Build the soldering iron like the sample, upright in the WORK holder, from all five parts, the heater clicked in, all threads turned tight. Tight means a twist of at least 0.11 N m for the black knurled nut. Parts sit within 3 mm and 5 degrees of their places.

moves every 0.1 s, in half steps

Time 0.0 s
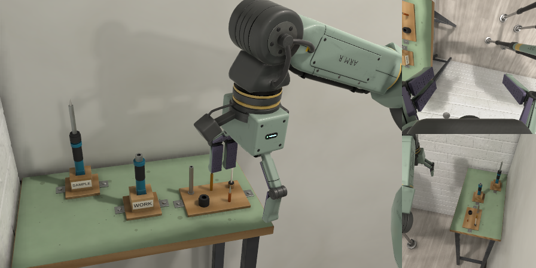C531 R520607385497600499546500411120e597585418

hold
B503503500
B510510500
B519520500
B527529500
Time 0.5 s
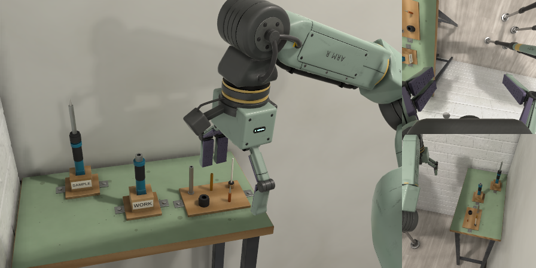C531 R515606390496600499546501411120e593585422

B532534500
B531533500
B527528499
B519520499
B511510500
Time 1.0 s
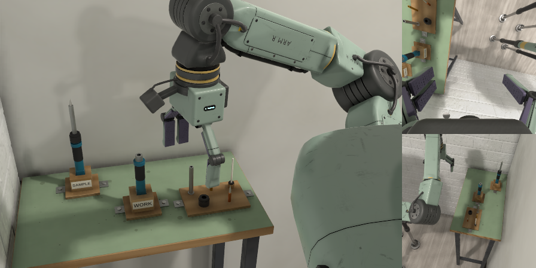C531 R500607404497600498546500411120e577585436

hold
hold
hold
hold
hold
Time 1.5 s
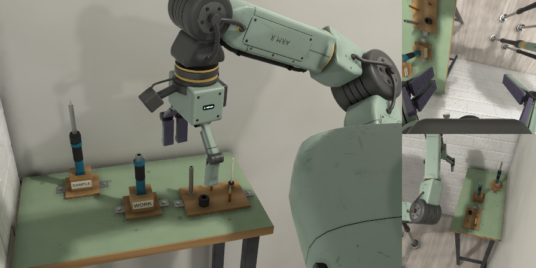C531 R500607404497600499546500411120e577585437

hold
R500498500
R500488500e500488500
R500470500e500470500
R500454500e500456500
R500446500e498450499
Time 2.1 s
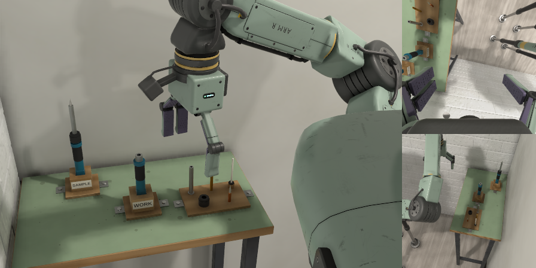C531 R500601404497600499546500411120e577580437

R500446500e498450496
R500452500e500454497
R500460500e500460500
R500474500e502466504
hold
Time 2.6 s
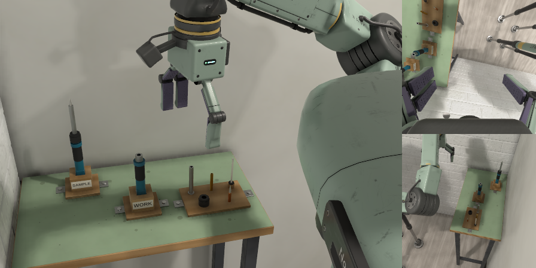C531 R500589404497600499546500411120e577568437

hold
hold
hold
hold
R501512524506476502500
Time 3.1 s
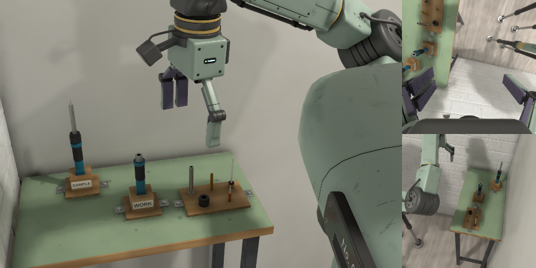C531 R500589404496600499547501412120e577568437

R506528551511450506500
R506538566513434506500e519554530
R507542569515430504500e540528514
R507544569519428502500e551520507
R508546567520426503500e552520502
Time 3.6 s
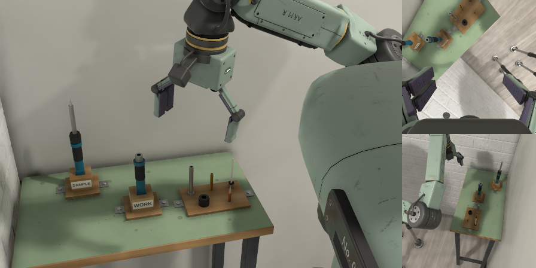C531 R502600421490599509589513457120e584578442

R507548569520426500500e546530506
R506548566521428499500e543528503
R505552565524428496500e542532505
R506552563524428496500e545522497
R506552561525430494500e541528499
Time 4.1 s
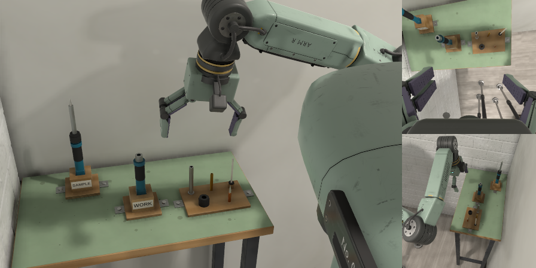C531 R503613439484597519597512523120e595585443

R507552562526430493500e535542504
R506548553523438493500
R504540544519450492500
R501524524512470494500
hold
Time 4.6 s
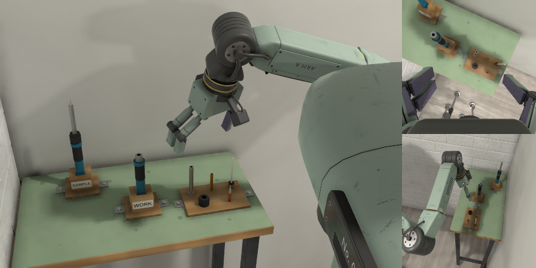C531 R504623449479594526578500562120e602595444

R500500500502498501500
hold
hold
R514510514500506500460
R531522529500510500460
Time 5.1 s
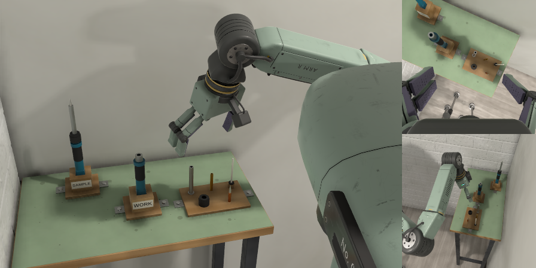C531 R506625451480594527580500560117e603596444

R545534543498514499460
R548540548498516499460
R552544554500518500460
R556548555500520500460
R548546548500518500460
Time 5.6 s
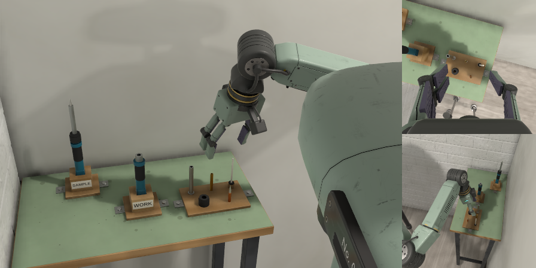C531 R520636464484594529588500547074e615603441

R541544542500514500460
R525538530501510498460
R515532520501506498463
R507518511
hold
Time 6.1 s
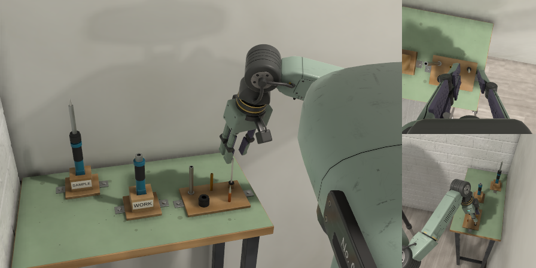C531 R525644470486594530591500542029e620608439

hold
hold
R498522506e498518503
R494546511
R494558511
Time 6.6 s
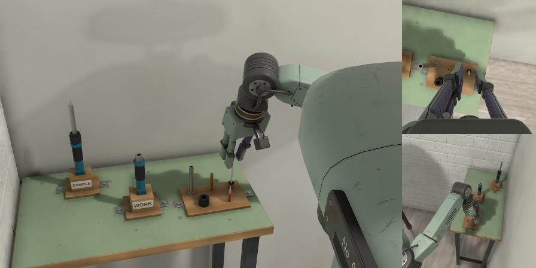C531 R524650472487594530591500542024e619611439

R495554509
R498544506
R499534502
R500524500
R500514500
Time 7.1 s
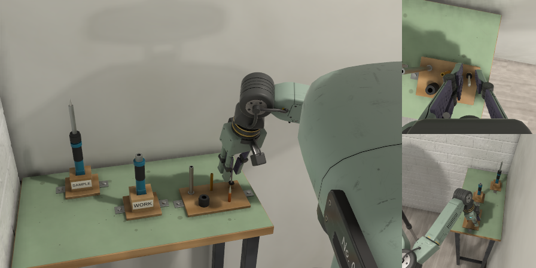C531 R523659473486594530591500542024e620616439

R500506500
hold
hold
R500500500500500500476
hold
hold
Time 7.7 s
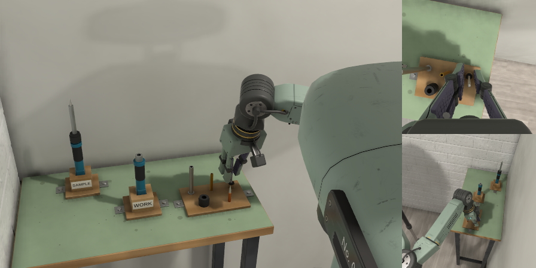C531 R523660473486594530591500542016e620616439

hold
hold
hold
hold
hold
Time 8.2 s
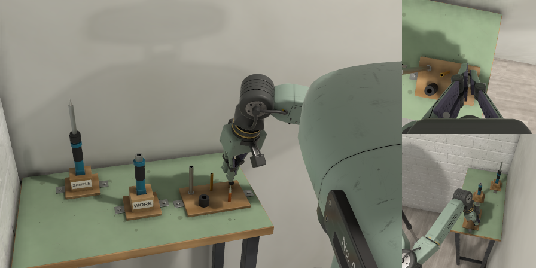C531 R523660473486594530591500542003e620616439

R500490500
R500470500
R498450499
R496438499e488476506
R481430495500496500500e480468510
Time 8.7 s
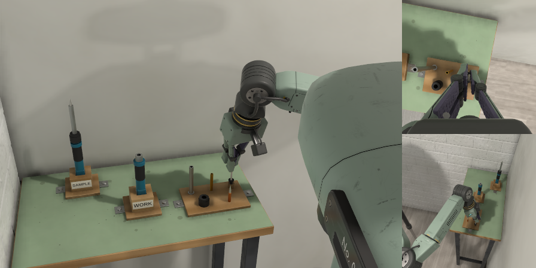C531 R523651473486594530591500542005e619612440

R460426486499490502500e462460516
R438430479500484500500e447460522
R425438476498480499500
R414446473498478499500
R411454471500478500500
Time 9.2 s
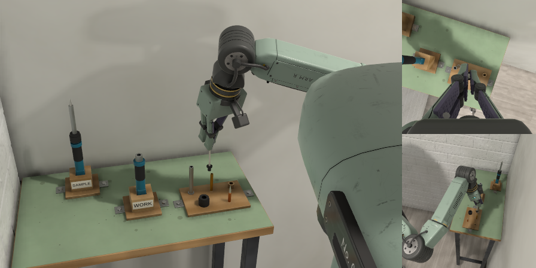C531 R507633467483595527584500554003e604602445

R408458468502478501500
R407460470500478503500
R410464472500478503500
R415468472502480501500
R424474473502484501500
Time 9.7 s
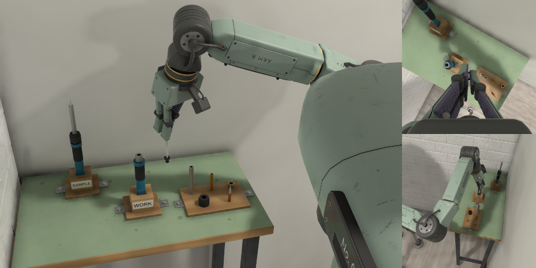C531 R483623460477595523572500570003e583594448

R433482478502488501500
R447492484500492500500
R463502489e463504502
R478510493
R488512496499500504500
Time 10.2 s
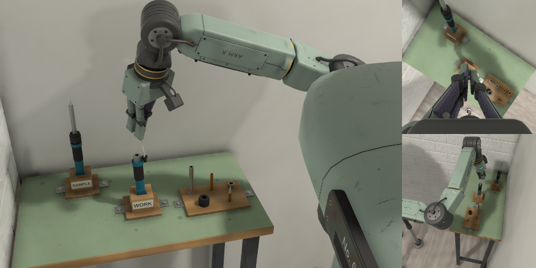C531 R472622456477595523567498574003e571592448

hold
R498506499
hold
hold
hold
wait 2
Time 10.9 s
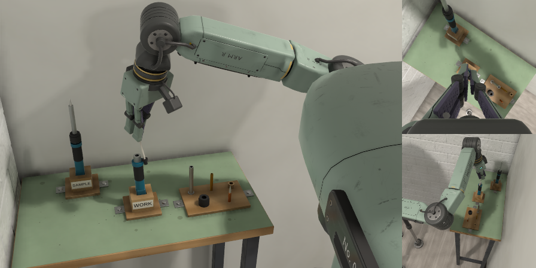C531 R471622455476594523567499574003e571593448

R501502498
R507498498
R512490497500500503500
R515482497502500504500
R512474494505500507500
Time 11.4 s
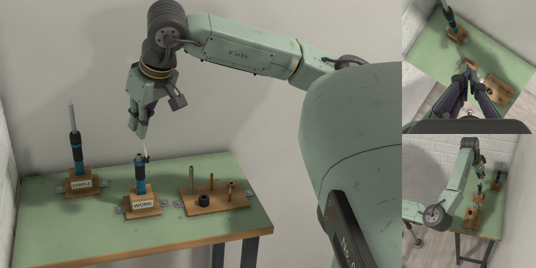C531 R473620455474594523567500574003e574593448

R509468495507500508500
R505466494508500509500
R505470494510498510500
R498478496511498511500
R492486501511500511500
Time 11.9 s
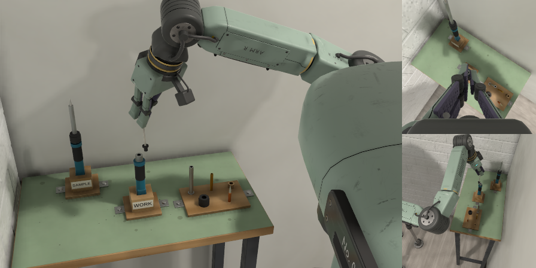C531 R474612453465588531567500575003e579590447

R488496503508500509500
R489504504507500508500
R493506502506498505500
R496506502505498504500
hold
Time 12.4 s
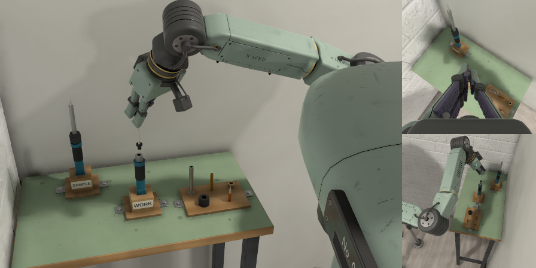C531 R472613454461585536566499575003e580591447

hold
hold
R505502497496500502500
R511506493492502504500
R508508496
R500506500497500500500
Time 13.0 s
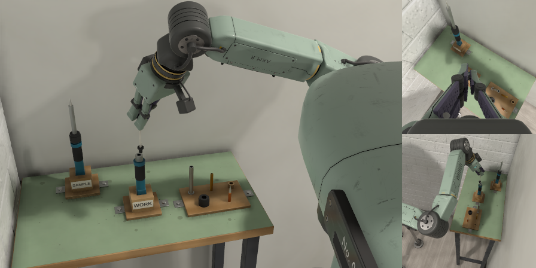C531 R473614453459585533567503574003e582593448

R496506502
R496506502
R496506505
R496506505
R495506503
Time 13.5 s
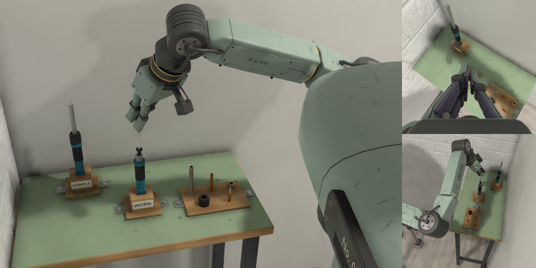C531 R472615454459585532566503575003e581594448

R496506502
R499506502
R500506500
R502508501
R502508501500500500500
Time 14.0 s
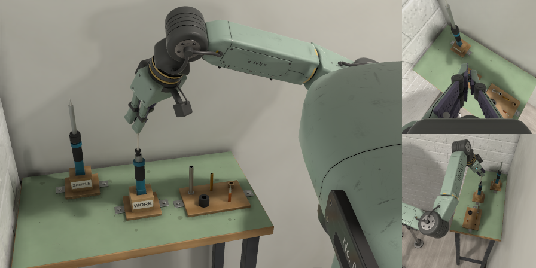C531 R472616454459585533566503575003e581594448

hold
R500508500
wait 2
R500500500
R500492500
R501490498502500497500
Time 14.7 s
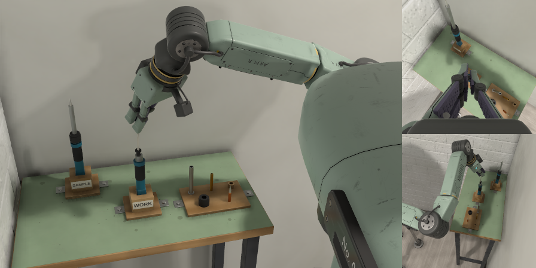C531 R472616454459585533566503575003e581594448

R504492495505500494500
hold
hold
hold
R500502500
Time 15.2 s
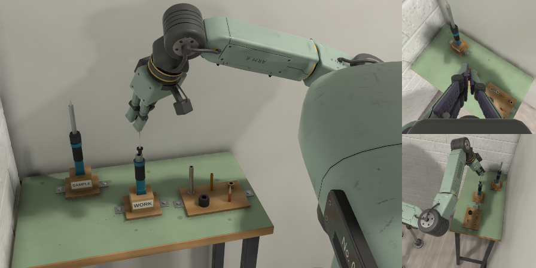C531 R472615454461586534566500575003e580592448

R499504502
R498504503
R498504503
R496504502
R496506502
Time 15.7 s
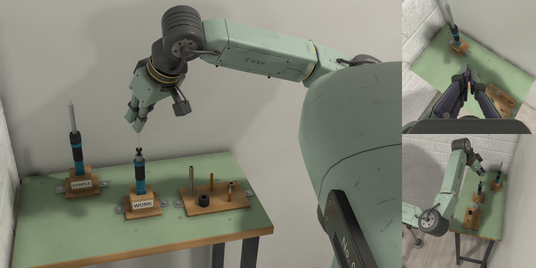C531 R472616454461586534566500575003e580592448

R499506502
R500506500
R500506500
R500506500
R500506500
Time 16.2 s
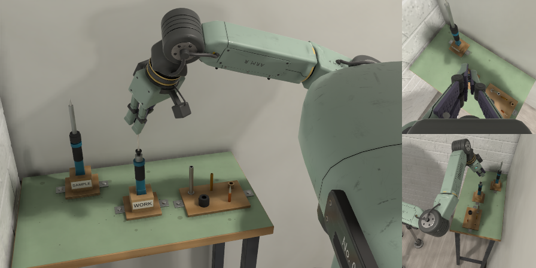C531 R472617454461585535566500575003e580593448

hold
hold
R500512500
R501518498
R500524500
R502526501e499518504
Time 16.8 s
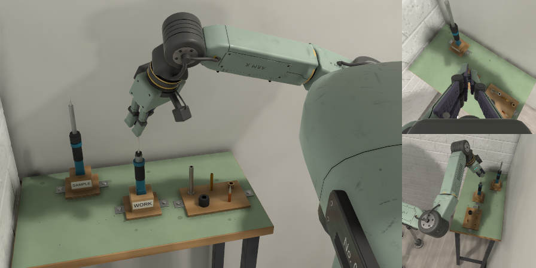C531 R472618454461585535566500575003e581593448

hold
hold
R499510502
R499502502
hold
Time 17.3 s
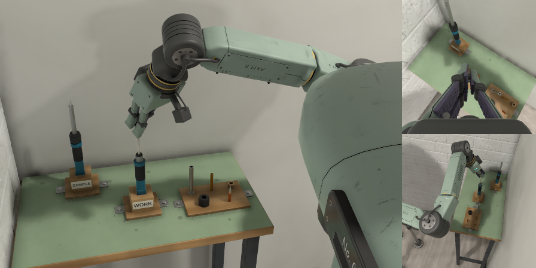C531 R472619454461585535566500575003e580595448

hold
hold
R500502500500500500518
hold
hold
hold
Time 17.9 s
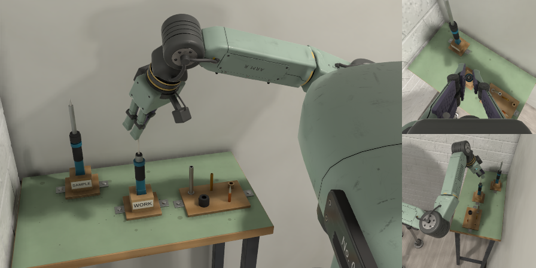C531 R472619454461585535566500575018e580595448

R500498500
hold
R509498492
R527494475
R550498468498502499500
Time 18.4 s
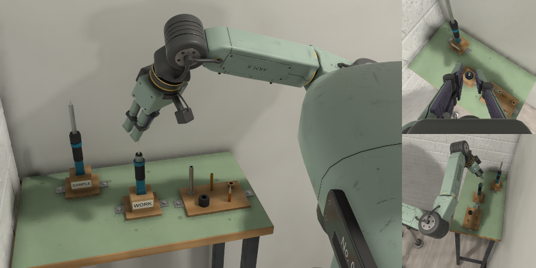C531 R474618452461585535566500575024e582594448

R568510472495508496500
R579530491492512494500
R582552516491516493500
R582568534488520493500e566544494
R578574543486520492500e557546492
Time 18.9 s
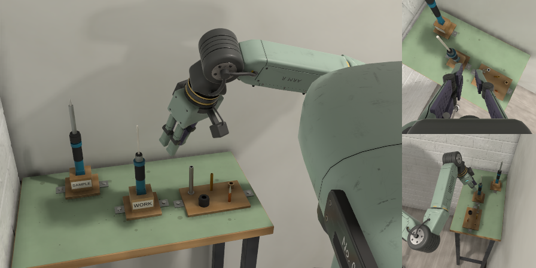C531 R492626451468588534573501568024e598599446

R571572546487520490500e553544491
R568572546490520490500
R559566541492518491500
R550562537493516492500
R535552527497512495500
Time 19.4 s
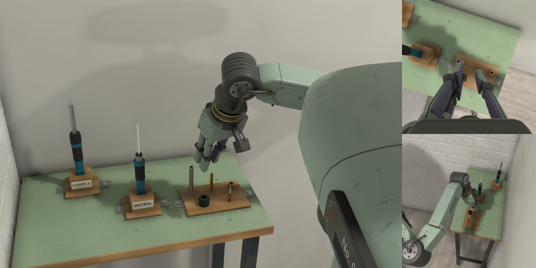C531 R510646463481594529585501553024e610609444

R521544519498508496500
R511530511
R503514505
hold
hold
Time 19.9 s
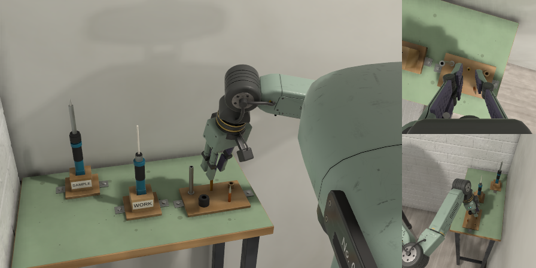C531 R513652466483594529586500550024e612612443

R500500500
R498510503
R495526509
R493538512
R493542512
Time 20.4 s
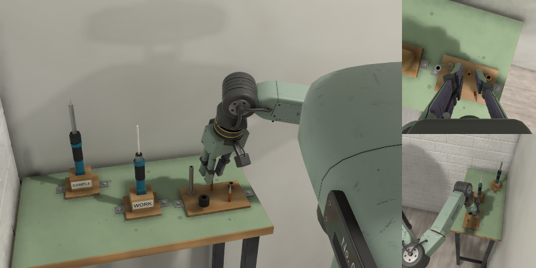C531 R512657468483594529586500550024e612614443

R494538508
R498530503
R502522501
R502512501
R499506502
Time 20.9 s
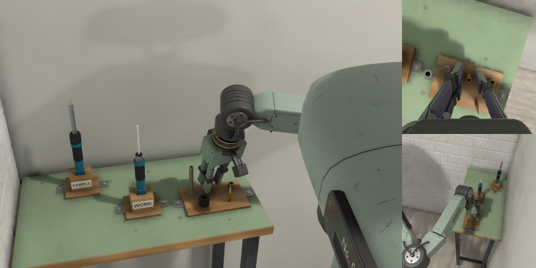C531 R512664469483594529586500550024e611617443

hold
R500502500
Re500508500
hold
hold
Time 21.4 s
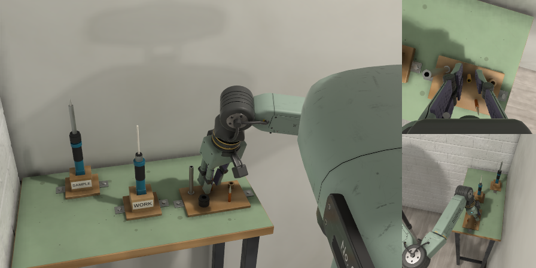C531 R512665469483594529586500550024e611618443

R500498500500500500476
hold
hold
hold
hold
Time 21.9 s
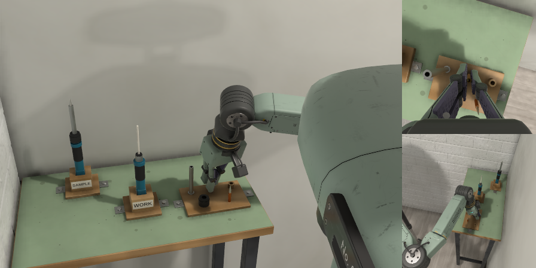C531 R512665469483594529586500550006e611618443

hold
hold
hold
R500490500
R500470500
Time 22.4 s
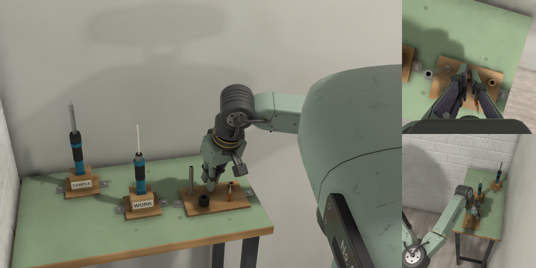C531 R512663469483594529586500550006e611618443

R500448500
R498434499
R491422498500496500500
R484408495500492500500
R472404491500488500500e468454508
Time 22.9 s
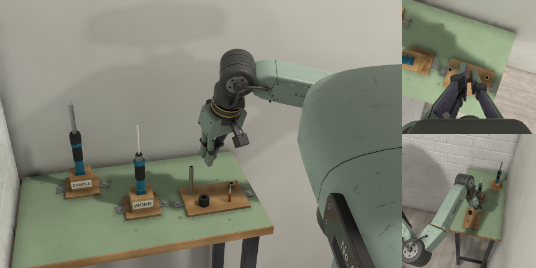C531 R509643468482594528584500554006e609608444

R460408486500484500500e456456511
R446412481500482500500e444456512
R436418478500484500500
R430426476500484500500
R424434473500484500500
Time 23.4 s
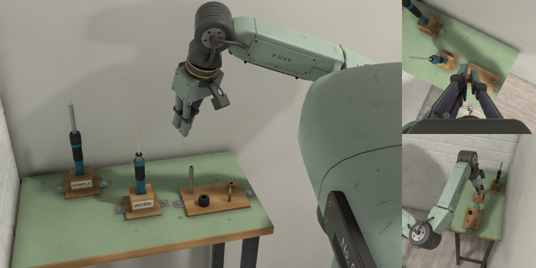C531 R494621462478594525575500566006e594596447

R423440472500484500500
R423444472502486501500
R430452476502488501500
R439464480500490503500
R450476483
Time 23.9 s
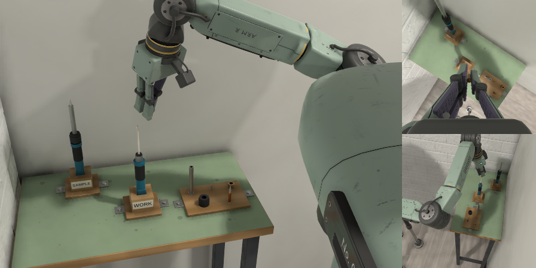C531 R477610456476594522568500573006e575587446

R463492489
R476502491
R490508497
hold
R502504501
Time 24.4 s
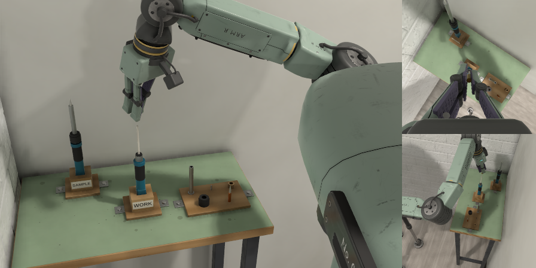C531 R471609455475594522568500574006e570586446

hold
hold
hold
R500504500
R500508500
R500512500
